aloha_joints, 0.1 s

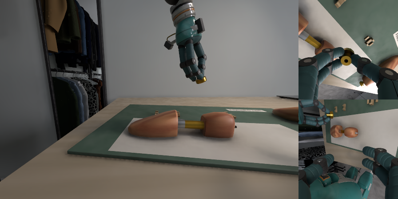R joints 147 127 -96 109 -39 85 -66, 393 -359 260, 20 67 -72, -1 -73 -69, 48, tips 0 -33 146, 12 32 147, -12 32 147. L joints 141 30 -92 72 -57 67 17, 527 -148 162, 1 -34 -94, 64 -72 26, 11, tips 0 12 144, 12 -15 148, -12 -17 147. Torso joints 347. Base. Head 0 10. Camera 183 0 144, 98 0 -18, 0 -100 0
[2.466, 0.522, -1.610, 1.250, -0.997, 1.171, 0.295, 0.09, 0.000, 0.012, 0.144, 0.012, -0.015, 0.148, -0.012, -0.017, 0.147, 2.571, 2.214, -1.682, 1.897, -0.682, 1.489, -1.153, 0.38, 0.000, -0.033, 0.146, 0.012, 0.032, 0.147, -0.012, 0.032, 0.147, 0.347, 0.000, 0.000, 0.000, 0.000, 0.176]

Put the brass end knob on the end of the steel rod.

[2.430, 0.660, -1.569, 1.383, -0.925, 1.062, 0.479, 0.00, 0.000, 0.001, 0.139, 0.012, -0.002, 0.143, -0.012, -0.006, 0.143, 2.570, 2.212, -1.684, 1.895, -0.678, 1.489, -1.152, 0.38, 0.000, -0.034, 0.146, 0.012, 0.031, 0.146, -0.012, 0.031, 0.146, 0.347, 0.000, 0.000, 0.000, -0.001, 0.177]
